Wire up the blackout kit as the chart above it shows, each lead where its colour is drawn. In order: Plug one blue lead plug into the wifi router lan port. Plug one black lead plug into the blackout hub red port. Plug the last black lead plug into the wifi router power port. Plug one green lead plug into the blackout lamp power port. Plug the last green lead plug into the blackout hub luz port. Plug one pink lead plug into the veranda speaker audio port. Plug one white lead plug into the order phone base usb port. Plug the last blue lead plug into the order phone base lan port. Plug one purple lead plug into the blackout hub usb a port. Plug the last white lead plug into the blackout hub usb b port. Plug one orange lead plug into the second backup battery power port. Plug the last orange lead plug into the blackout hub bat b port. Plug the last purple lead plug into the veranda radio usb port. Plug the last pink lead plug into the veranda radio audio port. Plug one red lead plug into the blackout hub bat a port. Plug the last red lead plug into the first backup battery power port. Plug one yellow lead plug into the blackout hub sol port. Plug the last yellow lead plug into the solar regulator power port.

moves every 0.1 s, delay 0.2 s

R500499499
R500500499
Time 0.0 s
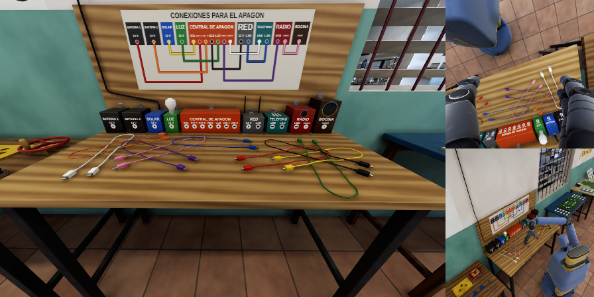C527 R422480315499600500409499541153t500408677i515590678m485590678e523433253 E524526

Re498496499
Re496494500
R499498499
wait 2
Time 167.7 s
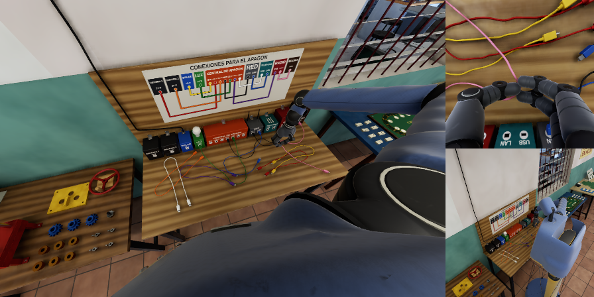C555 R593713405500600500401500487000t500490659i515506660m485505660e660571339 E480554

R484523493500502500500e488512512
R491511496e493506507
R497502498e498502502
hold
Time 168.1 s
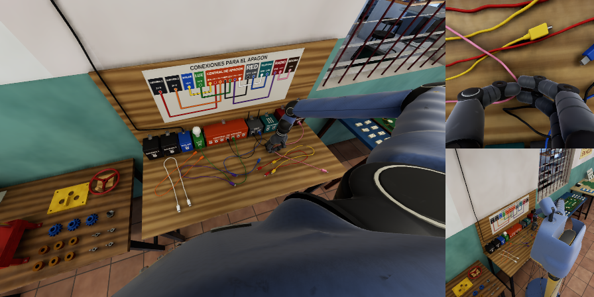C555 R587724402500600500401500489000t500490659i515506660m485505660e655576344 E480554

hold
R499498499
Rt500502497i500500498m500501498
Rt500493499i500510500m500510500
Rt500487500i500516501m500516501
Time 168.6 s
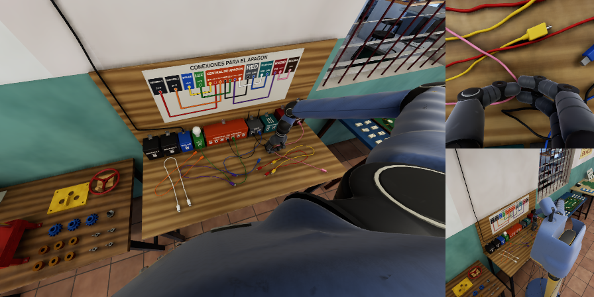C555 R587724403500600500401500489000t500490659i515506660m485505660e655576344 E480554

Rt500486501i500515501m500516501
Rt500492500m500509500
Rt500497500m500504500
Ri500501500
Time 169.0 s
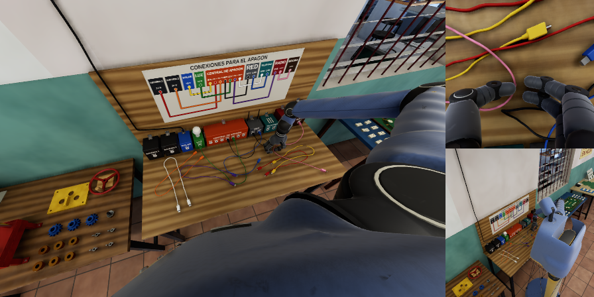C555 R587724402500600500401500489021t500477659i515521660m485521660e655576344 E480554

hold
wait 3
R499496499
R498485498501499500500
R494474495501496500500
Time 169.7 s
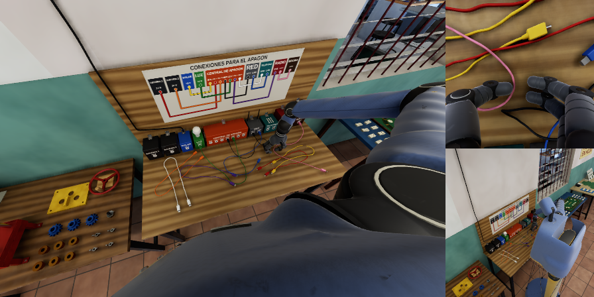C555 R587723403500600500401500489024t500476659i515523660m485522660e655576344 E480554

R477474484500485500500
R459482474500474500500e491498511
R448490468500467499500
R446494466500465499500
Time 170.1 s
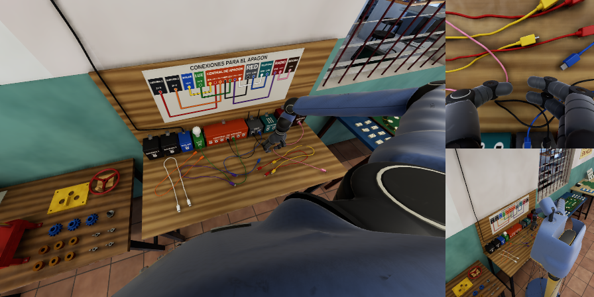C555 R577714397500600501405500469024t500476659i515523660m485522660e655573344 E480554

R445496464499464500500
R446496465499464500500e475509524
R446495465500464500500e471508526
R445495465500464500500e468510527
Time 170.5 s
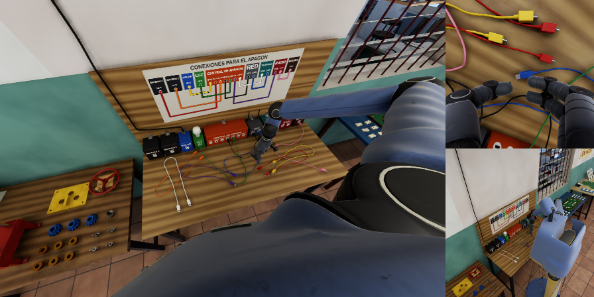C555 R554712382500600501434500424024t500476659i515523660m485522660e646577354 E480554

R445495465499464500500e464512528
R446496465499465500500e459512529
R445495465500465500500e456512529
R445495465500464500500e450512529
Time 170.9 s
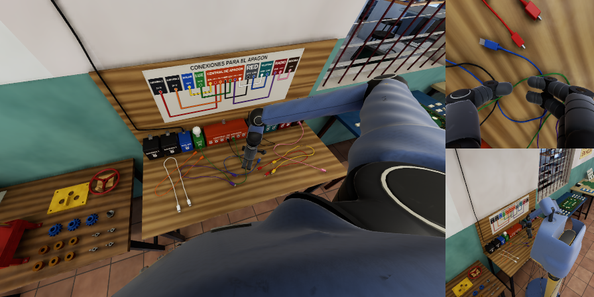C555 R531711368500600500482500402024t500476659i515523660m485522660e630582367 E480554

R445496465500465500500e446512528
R446496465500465500500e442512526
R445495465500464500500e438511525
R446495466499464500500e435511521
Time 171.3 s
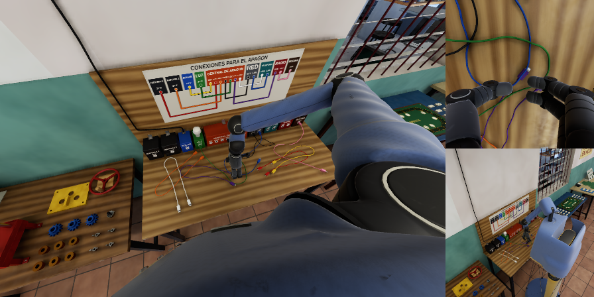C555 R505710352499600501542501409024t500476659i515523660m485522660e605587379 E480554

R446495466499465500500e433509518
R446496465500465500500e430508515
R445496465500465500500
R446496465500465500500
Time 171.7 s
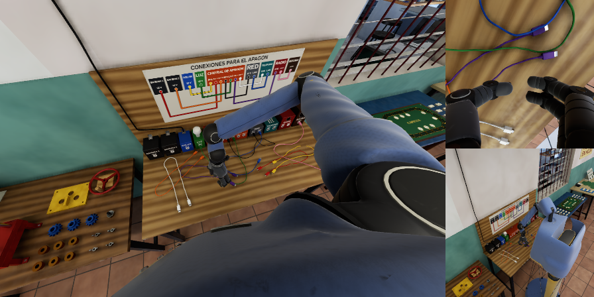C555 R485708339500600500578500438024t500476659i515523660m485522660e574591388 E480554

R445495465500464500500
R445495465500464500500
R446496465500465500500e428500495
R447498465500465501500e430495492
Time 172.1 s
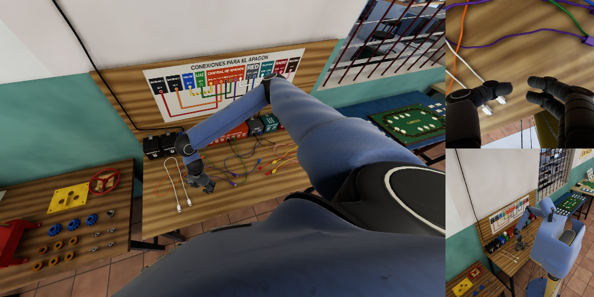C555 R459707323500600500600500493024t500476659i515523660m485522660e542594389 E480554

R450506469499468501500e433486491
R456515473498472500500e442491488
R467520479498479500500e455492489
R479521485498486500500e468493491
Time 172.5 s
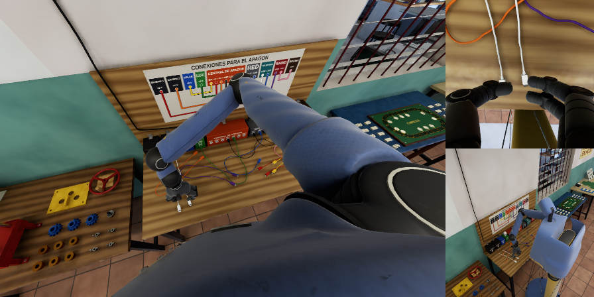C555 R441710312501600499594499534024t500476659i515523660m485522660e511590385 E480554

R489514493499492501500e485497495
Re500500500
hold
hold
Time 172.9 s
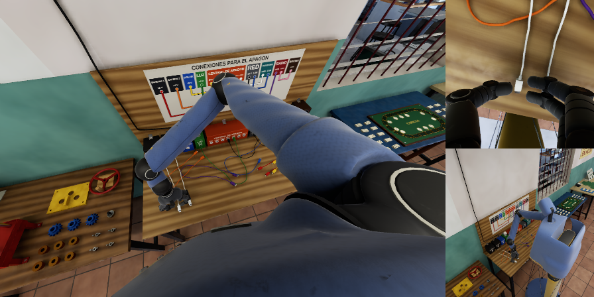C555 R435716308501600497588500548024t500476659i515523660m485522660e502588382 E480554

hold
hold
R499500499
hold
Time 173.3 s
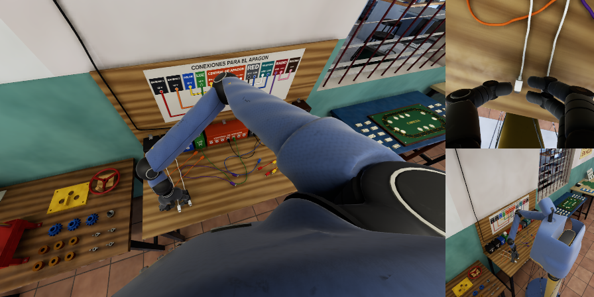C555 R435716308501600497588501547024t500476659i515523660m485522660e502588382 E480554

R500500499
hold
hold
R499506499
R499513499500501499500
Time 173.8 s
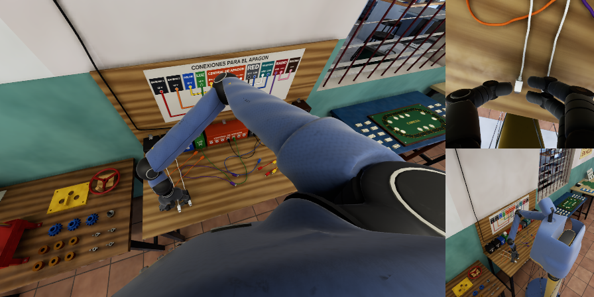C555 R435716308501600497588501547024t500476659i515523660m485522660e502589382 E480554

R500516499
R499515499
R499512499
R500509498
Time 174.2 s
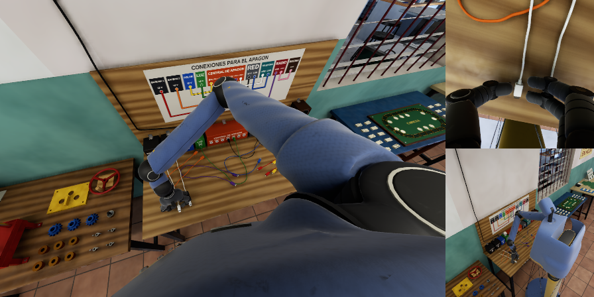C555 R435724308502600497589500546024t500476659i515523660m485522660e502593381 E480554

R500505498
hold
hold
Rt500505500i500496501m500495500
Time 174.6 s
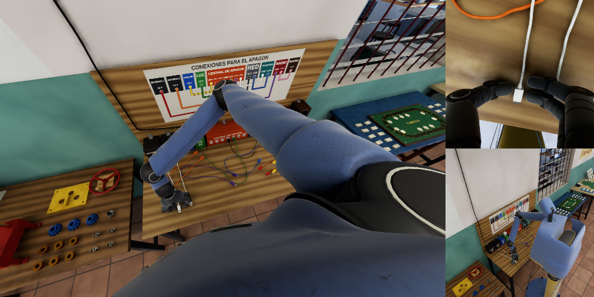C555 R435725308502600497589500546024t500476658i515522659m485522660e502595381 E480554

hold
Rm500495500
Rt500503500i500496501m500495500
Rt500502501m500495500
Rt500503501i500496501m500495500
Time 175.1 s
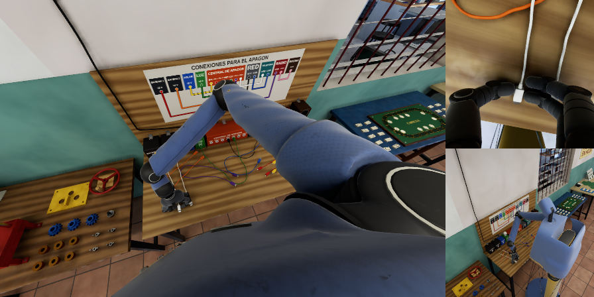C555 R435725308502600497589500546015t500481658i515519659m485517660e502595381 E480554

Rt500498500i500496501m500501500
Rt500497500i500496501
Ri500496501
Ri500496501
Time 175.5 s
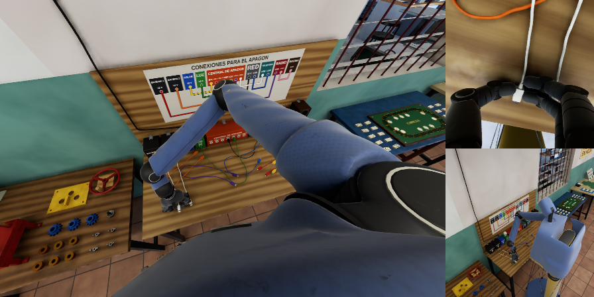C555 R435725308502600497589500546012t500481658i515515659m485515660e502595381 E480554

Ri500496501
Ri500496501
Ri500496501
Ri500496501
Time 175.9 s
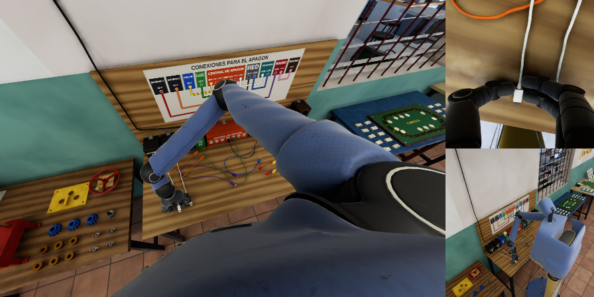C555 R435725308502600497589500546011t500480658i515510659m485516660e502595381 E480554

Ri500496501
Ri500496501
Rt500503500i500500501m500499500
Rt500507498i500497498m500495498
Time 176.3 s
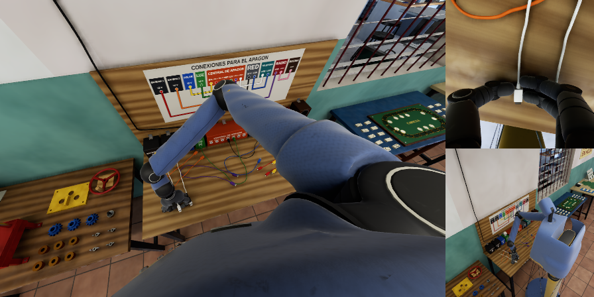C555 R435725308502600497589500546011t500479658i515508659m485517660e502595381 E480554

Rt500511496i500494497m500492497
Rt500511495i500492496m500491496
hold
Rt500510495
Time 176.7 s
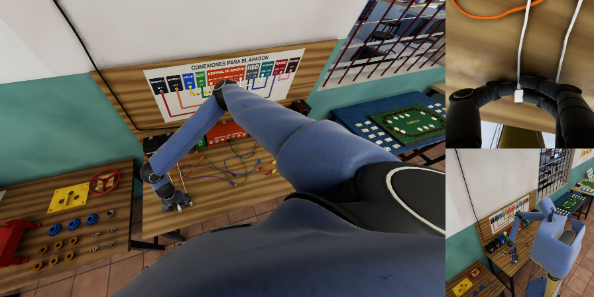C555 R435725308502600497589500546007t500482658i515508659m485516660e502595381 E480554

hold
hold
R500491499
R502479499500501500500
R510464501500505500500
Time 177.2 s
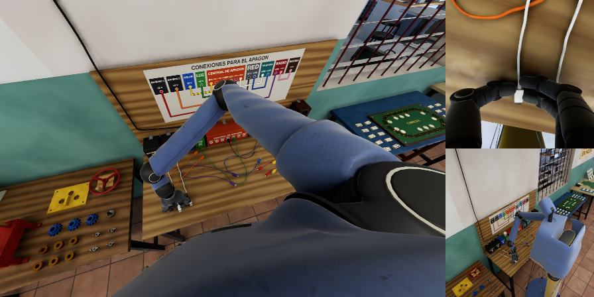C555 R435724308502600497589500546007t500483657i515508659m485515660e502594381 E480554

R520454503501510500500t500509496i500492496
R529449505501514500500t500508497i500493497m500493497
R534449505500516500500t500509496i500492496m500492496
R536449506500517499500t500510495i500491495m500490496e534464516
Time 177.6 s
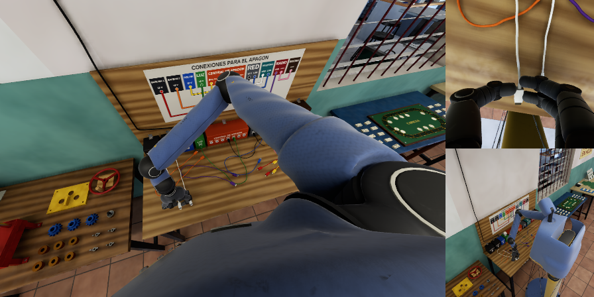C555 R441709309500600498593500537007t500483658i515508660m485516660e510583386 E480554

R536449506500517499500i500490495e532460513
R535449506501517499500
R535449505501518499500
R536449506500518498500
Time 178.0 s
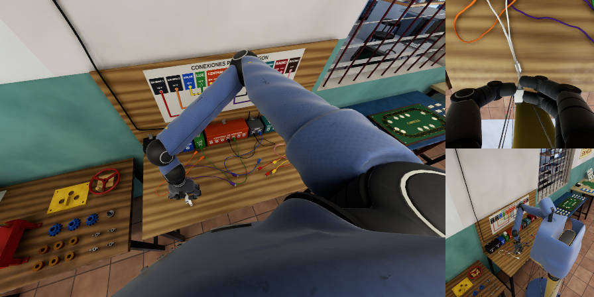C555 R456687312499600498599501513006t500483658i515508660m485515660e523567392 E480554

R537450507500518498500
R539454512500520498500e552457505
R538461516500521498500e556454502
R527476514500516499500e538448496
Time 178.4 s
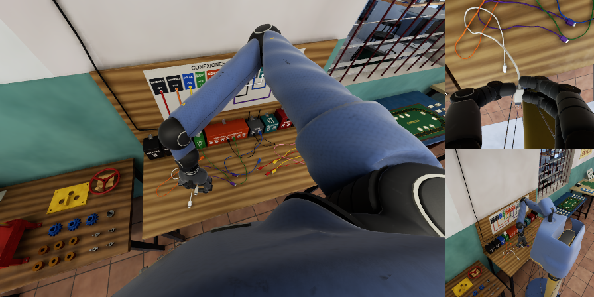C555 R472666316499600499599501486006t500483658i515508660m485515660e541549395 E480554

R514490510500510499500e514440492
R507497506500506498500e495433488
R505497507500505499500e493430484
R507497508499506500500e505450486
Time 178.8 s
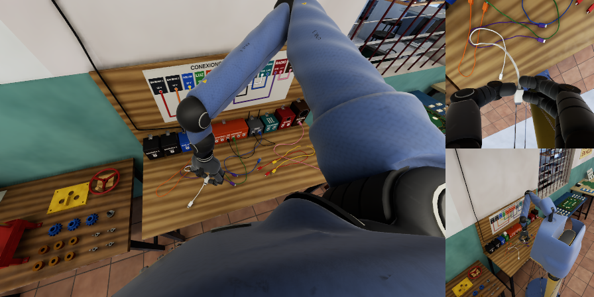C555 R481658321499600500594501465006t500483658i515508660m485515660e546524392 E480554

R509497508499506500500e517477493
R510498508499506500500t500509496i500491496m500491496e522494498
R509498508500506500500t500508496i500492496m500492496e520498499
R507498507500505500500t500508497i500493496e518498499
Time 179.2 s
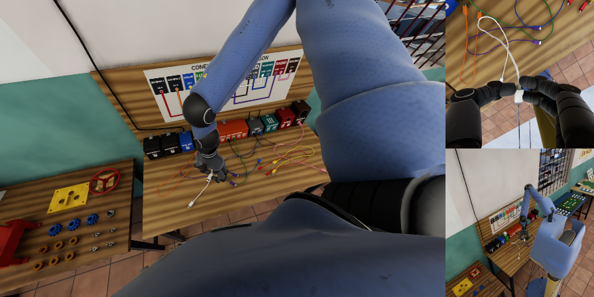C555 R486657326500600500590500457006t500483658i515508661m485515661e550510389 E480554

R506498506500505499500e519499500
R513499515500511499500e535502499
R526503531500520500500e562506496
R537505543501527500500
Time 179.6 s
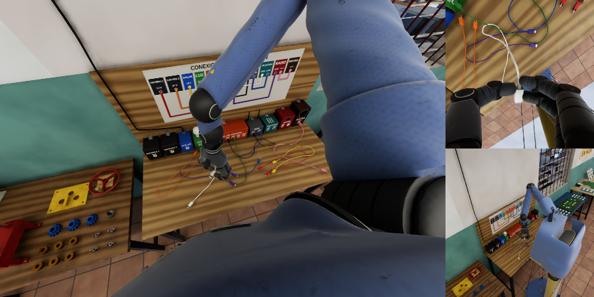C555 R489657329500600499586500450007t500483658i515508661m485515661e557509388 E480554

R541506547501530500500
R539507547500530500500t500509495i500492495e575511485
R536506546500529499500t500510495i500491495m500491496e565510483
R535505546501529499500t500511494i500490494m500490495e559510481
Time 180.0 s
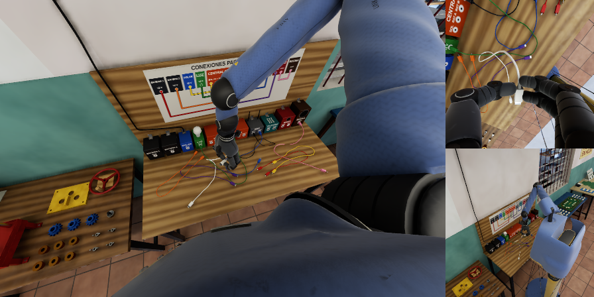C555 R505660348499600499560500420007t500483658i515508661m485515661e590513383 E480554

R536506546501529499500e556512479
R538506547501529499500e551513479
R539506547501529499500e547512479
R538506547501529499500t500510495e546523480
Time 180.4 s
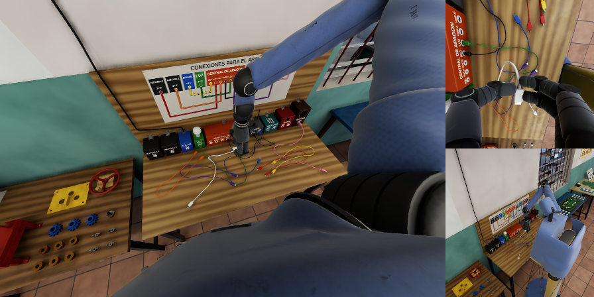C555 R521663369499600499520499402006t500483658i515508661m485515661e614517374 E480554

R536507545501528499500t500511494e547543481
R536509542501527499500e547552480
R537513538501524499500e535540482
R537518534501523499500e525525485
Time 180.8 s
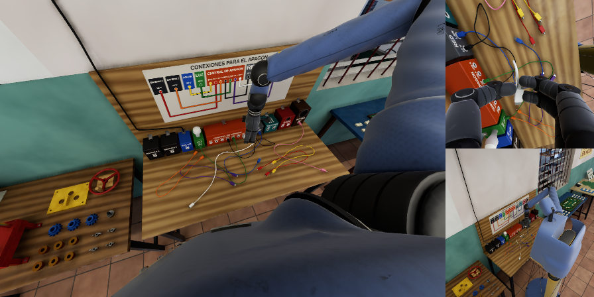C555 R539667391499600499473499404006t500483658i515508661m485515661e633532366 E480554

R537525530500521500500e521519486
R539531526500520501500e518519487
R541536523500519501500
R542537522500519501500
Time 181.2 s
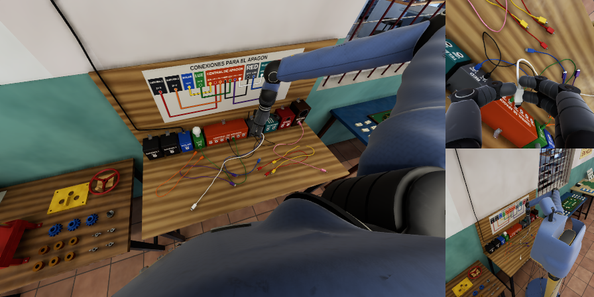C555 R556678405498600498444497417006t500483658i515508661m485515661e642541360 E480554

R542539522500518501500
R541538522500518501500e508517494
R540538522500518502500
R538537524500519502500
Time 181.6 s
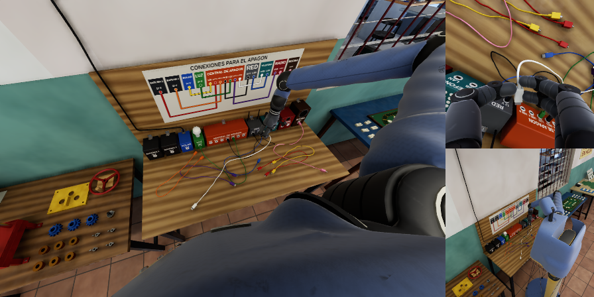C555 R573693413496600497425495434006t500483658i515508661m485515661e646550356 E480554

R531538528500520502500
R520535531500520502500
R506528528500517502500
R496517522501512502500e489521508
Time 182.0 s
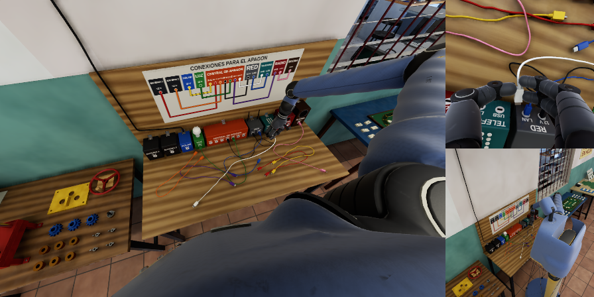C555 R589712427491600496408491462006t500483658i515508661m485515661e644559358 E480554

R494507511502507501500
Rt500509496i500491495m500491496
R498497499501500501500t500508497i500492496m500492497
hold
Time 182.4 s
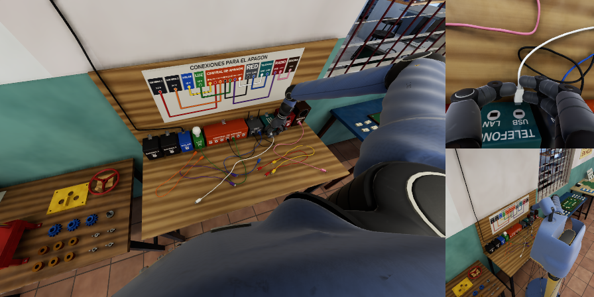C555 R588717432489599498404489473006t500483658i515508661m485515661e642563359 E480554

Rt500508496m500492496
R498498499
hold
R499497499
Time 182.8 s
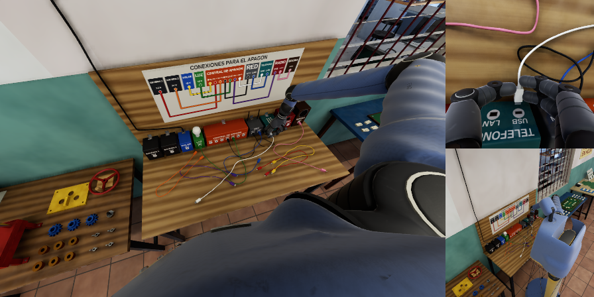C555 R588717433488599498404488473007t500483658i515508661m485515661e642563359 E480554

R499497499
hold
hold
hold
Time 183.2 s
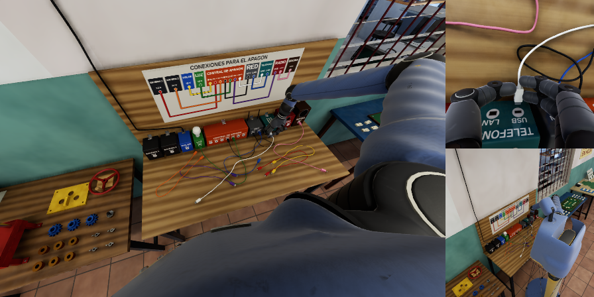C555 R588716433488599498404488473007t500483658i515508661m485515661e642563359 E480554

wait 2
R497497502499500501500
R496497506499499501500
R496497507499499501500
R497498506
R498498505
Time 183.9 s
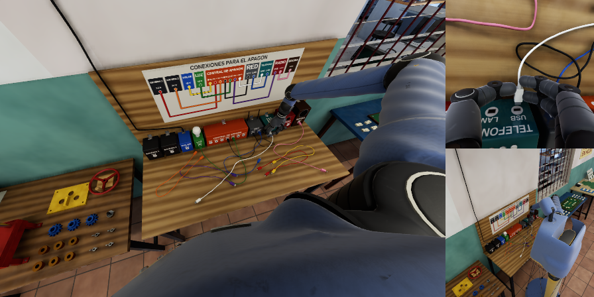C555 R587716435487599497405487472007t500483658i515508661m485515661e640563361 E480554

R499498504
R499498503
R498498503
R497498504
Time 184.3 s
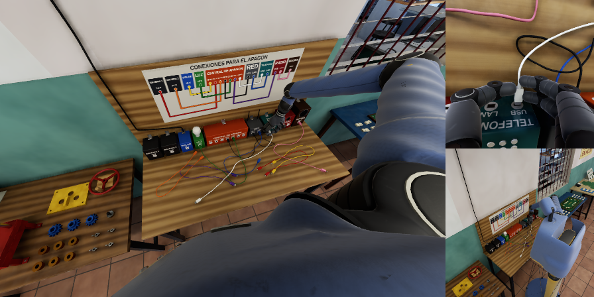C555 R586716437487599496405486472007t500483658i515508661m485515661e638564362 E480554

R497498505t500509495
R497497506t500510495i500491495m500491495
R497497507t500511495i500490494m500490495
R497497508t500512494m500489494
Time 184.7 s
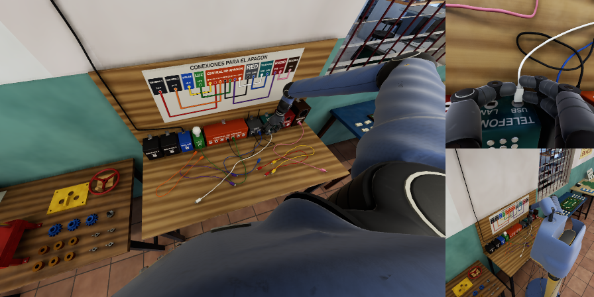C555 R586716439487599496405486473007t500483658i515508661m485515661e637564364 E480554

R497497509
hold
hold
R498497501
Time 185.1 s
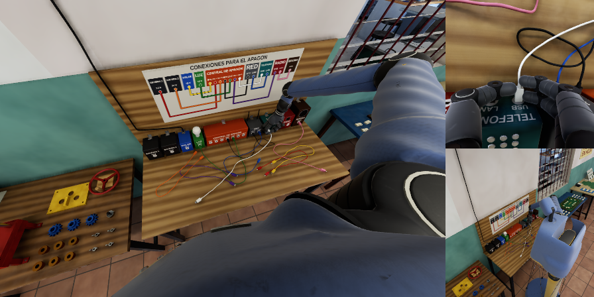C555 R586716440487599496405486473006t500483658i515508661m485516661e636564365 E480554

R499497498
R499497497
hold
hold
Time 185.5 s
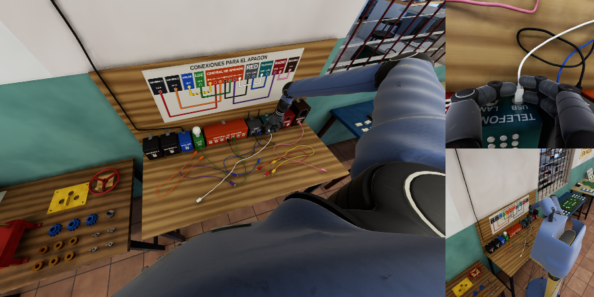C555 R586716439487599496405486472006t500483658i515507661m485515661e637564363 E480554

Rt500511494
Rt500507496i500496496m500494496
Rt500499499i500507498m500501498
Rt500493501i500514499m500507499
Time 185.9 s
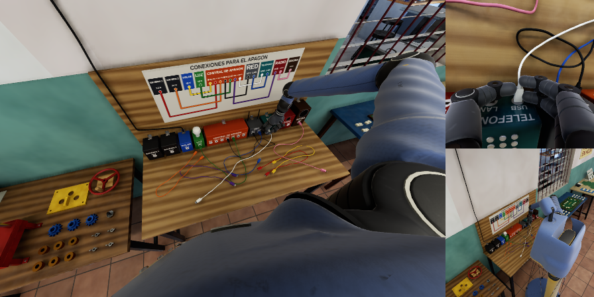C555 R585716439487599496405486472006t500483658i515508661m485515661e637564363 E480554

Rt500493501i500514499m500507499
Rt500494501m500506500
Rt500498500i500504501
Rm500501500
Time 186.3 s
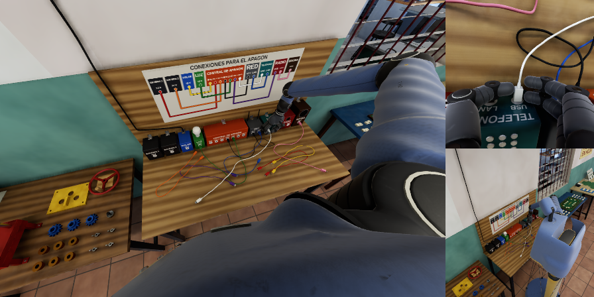C555 R585716439487599496405486472024t500476659i515522659m485522660e637564363 E480554

hold
Rt500501500i500499500
R500496498
R502487494500501499500
R503477487501502498500
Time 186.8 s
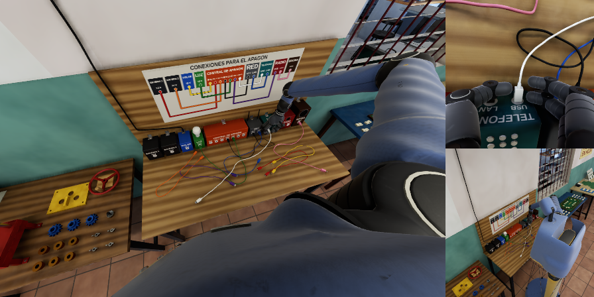C555 R586716439487599496405486472025t500476659i515523660m485523660e637564363 E480554

R499472471501507496500e519486484
R493474456501513494500
R481485448500517494500
R472495445500519496500
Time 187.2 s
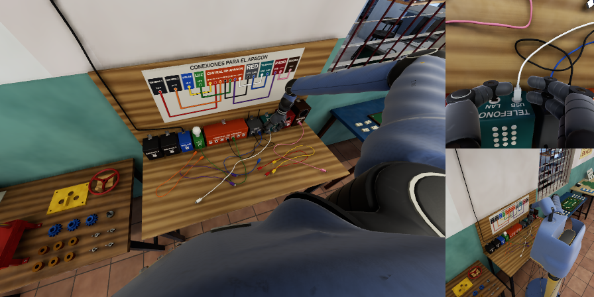C555 R585706428492600499402492483024t500476659i515523660m485523660e646559355 E480554

R467500446499519497500e504503496
R468501446499519498500e501502499
R468500446499519498500
R469502445499519498500
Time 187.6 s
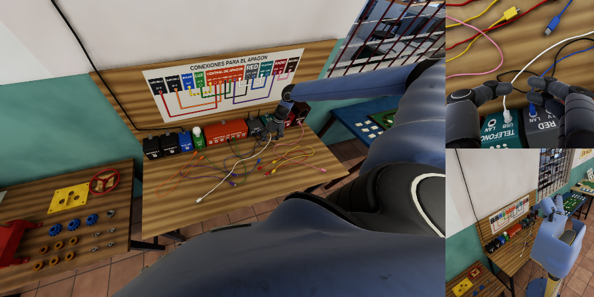C555 R574705409497600501400497507024t500476659i515523660m485523660e649559353 E480554

R470511449499517498500
R474521455500515499500
R480523467501511499500
R488520479501507500500e491511507
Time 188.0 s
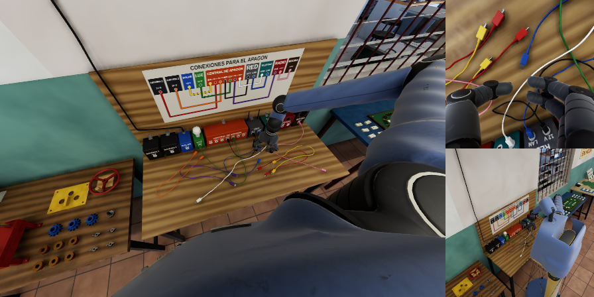C555 R562709387501600501406500534024t500476659i515523660m485523660e646565356 E480554

R494511490
R498503495500501500500
hold
hold
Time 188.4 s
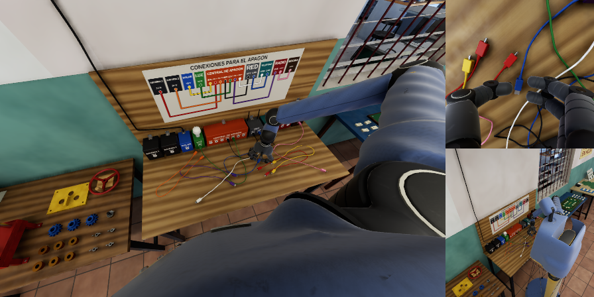C555 R558716379501600503409500542024t500476659i515523660m485523660e643568358 E480554

hold
hold
R500499500
hold
R500499499
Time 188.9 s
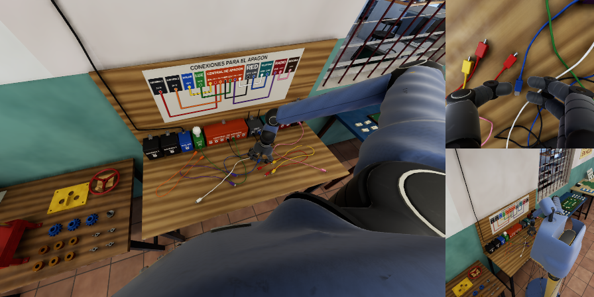C555 R558716379501600503409500542024t500476659i515523660m485523660e643568358 E480554

hold
hold
R499504499501501504500
R500510499503501507500
R501514499
